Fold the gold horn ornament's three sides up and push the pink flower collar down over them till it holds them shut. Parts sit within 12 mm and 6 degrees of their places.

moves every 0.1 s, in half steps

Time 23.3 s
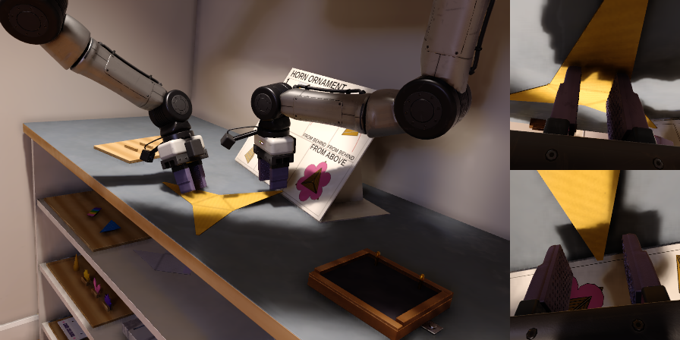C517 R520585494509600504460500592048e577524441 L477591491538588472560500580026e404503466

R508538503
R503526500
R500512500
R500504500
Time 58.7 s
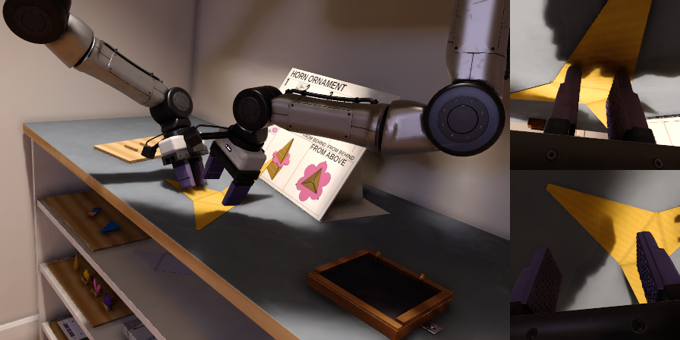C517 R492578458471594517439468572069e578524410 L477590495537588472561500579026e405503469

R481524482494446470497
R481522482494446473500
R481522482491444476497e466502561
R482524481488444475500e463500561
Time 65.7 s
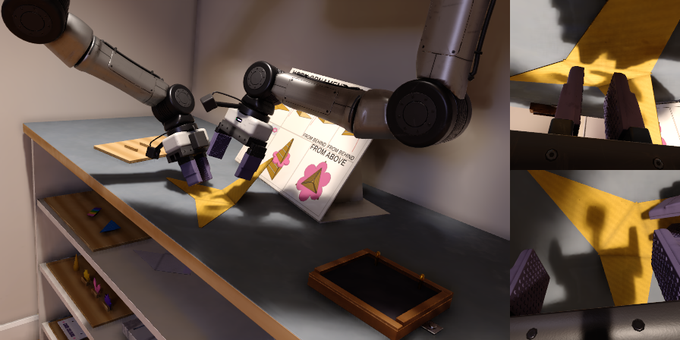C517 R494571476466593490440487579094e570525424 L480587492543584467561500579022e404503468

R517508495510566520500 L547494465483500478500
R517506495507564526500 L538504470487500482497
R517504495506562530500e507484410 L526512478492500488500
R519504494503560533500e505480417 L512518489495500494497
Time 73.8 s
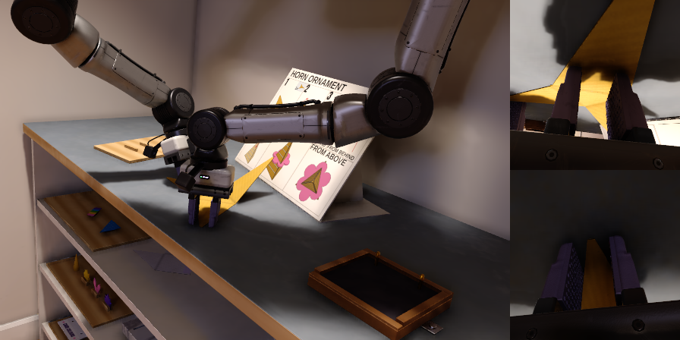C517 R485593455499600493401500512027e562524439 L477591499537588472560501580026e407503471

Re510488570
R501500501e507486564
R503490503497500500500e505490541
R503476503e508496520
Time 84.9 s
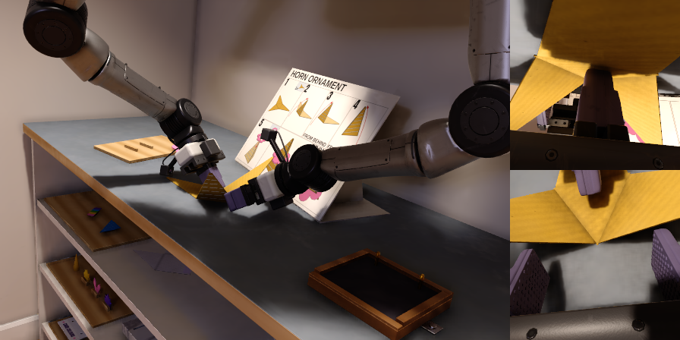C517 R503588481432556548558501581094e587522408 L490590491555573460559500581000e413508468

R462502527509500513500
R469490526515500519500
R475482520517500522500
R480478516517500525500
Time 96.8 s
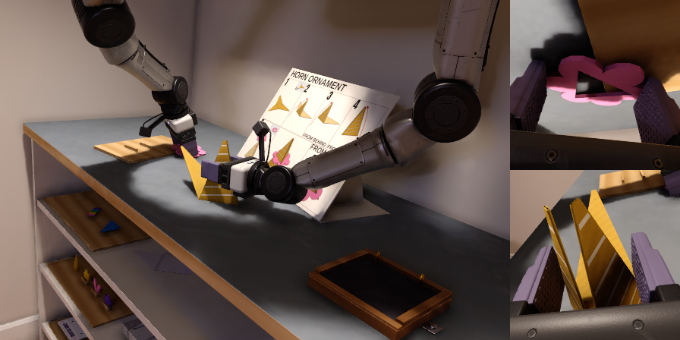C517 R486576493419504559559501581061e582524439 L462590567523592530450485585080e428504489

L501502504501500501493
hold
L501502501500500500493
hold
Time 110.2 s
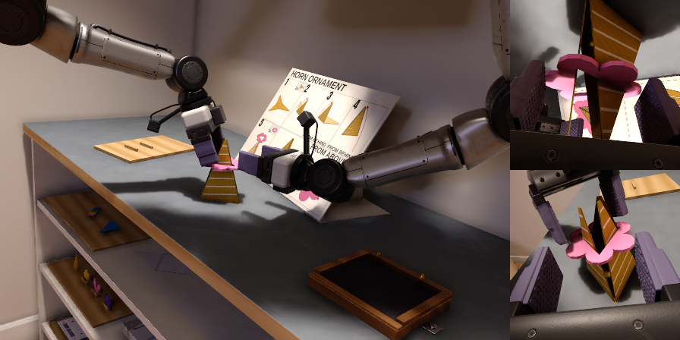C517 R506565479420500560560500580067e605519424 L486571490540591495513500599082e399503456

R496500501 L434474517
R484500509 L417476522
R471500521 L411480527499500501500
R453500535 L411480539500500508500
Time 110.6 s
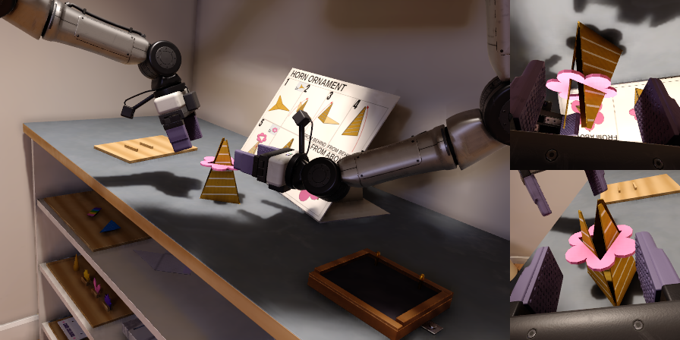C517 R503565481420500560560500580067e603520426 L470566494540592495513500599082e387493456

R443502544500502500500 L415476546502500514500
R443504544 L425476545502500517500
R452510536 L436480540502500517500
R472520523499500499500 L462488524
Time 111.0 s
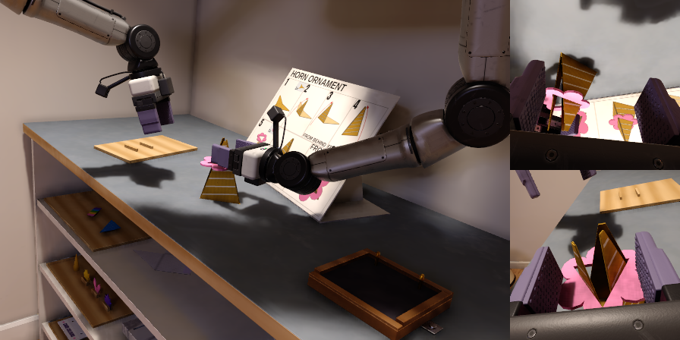C517 R491566489420500561561500580067e591523432 L453561503529596496512500599082e381483459

R491528514 L488496508
R502532509499500499500
R505530509
R504528507
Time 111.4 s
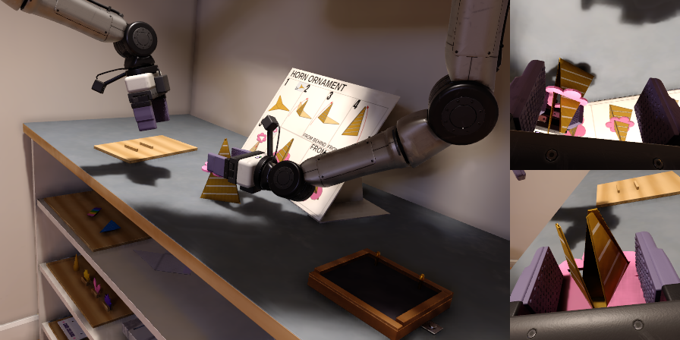C517 R490572492420501561561500580067e587523436 L452560504528596497513500599082e380483460

R503524503
R501520501
R500516500
R500510500
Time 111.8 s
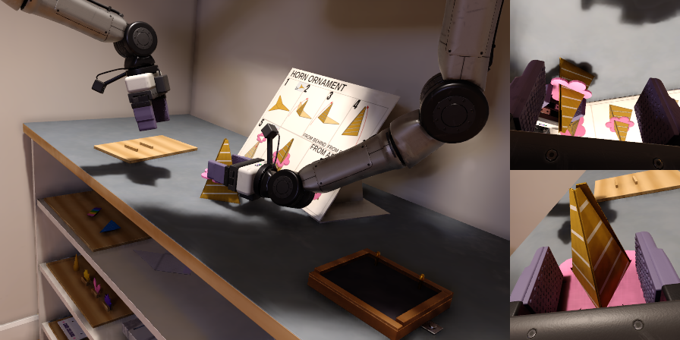C517 R490576493420500561561500580067e584523438 L452560504528596497513500599082e380483460

R501510499
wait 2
R503504497499500499518
R506496495
R518482487 L500500500
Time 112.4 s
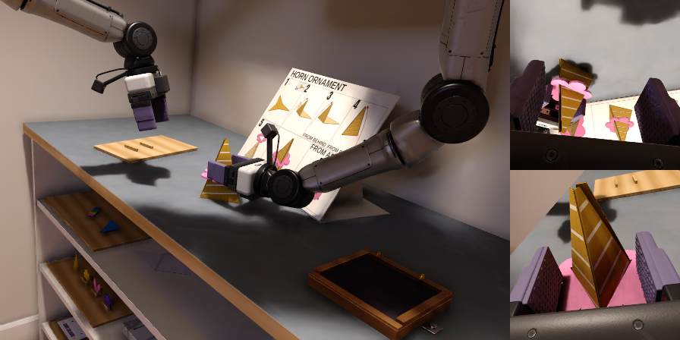C517 R490575493421501561561500579072e585523438 L451560504528596497513500599082e380483459

R529470476499500499500
R544470465496500496500
R557474456495500494500
R560476453493500490500
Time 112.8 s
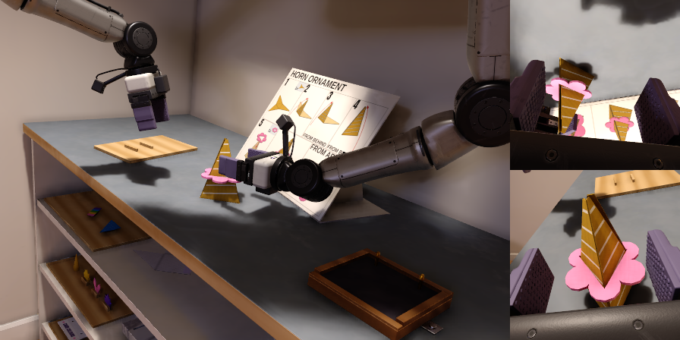C517 R499570486421505561561500579085e598521429 L452560504528596496513500599082e380483460

R554474458489500485500
R544472465485500481500
R538474470484500480500
R529478476485500481500
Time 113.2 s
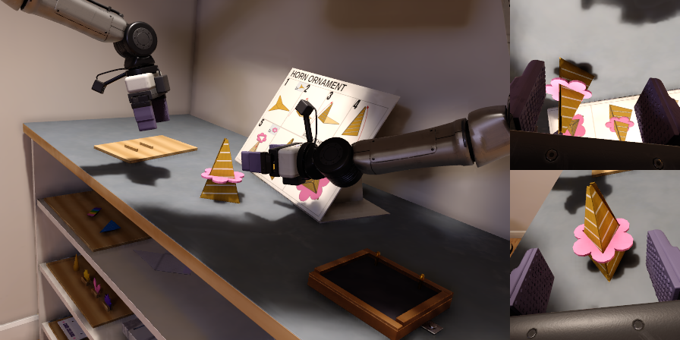C517 R510564478422522559561500579085e608517413 L452560504528596496513500599082e380483460

R523484481488500484500
R512490489493500493500
hold
R500500503
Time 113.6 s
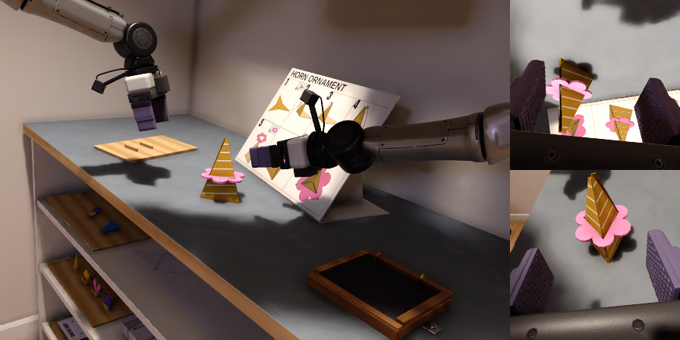C517 R513562475424531558560500580085e608515403 L452560504528596496513500599082e380483460

hold
hold
hold
hold
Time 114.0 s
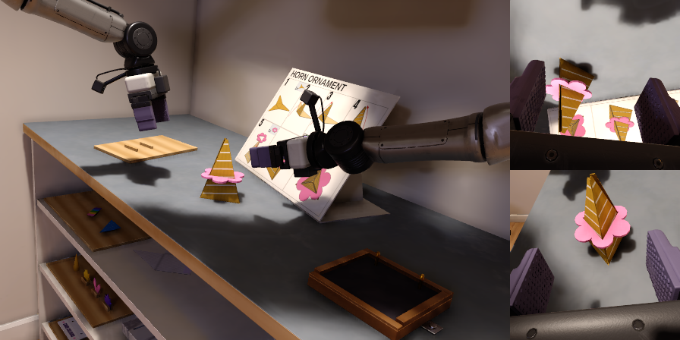C517 R513562475424530558561500580085e608515403 L452560504528596497513500599082e380483460

hold
hold
hold
hold
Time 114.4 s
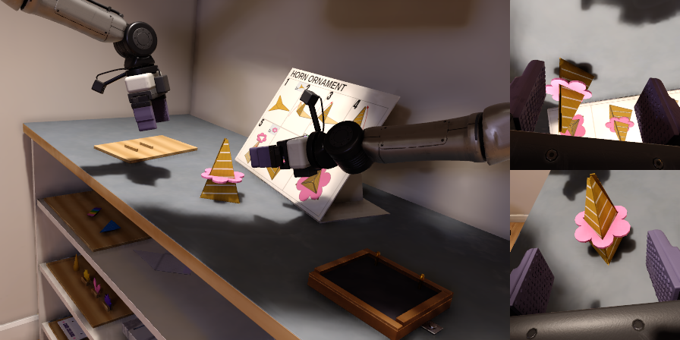C517 R513562475424530558561500580085e608515403 L452560504528596497513500599082e380483460

done
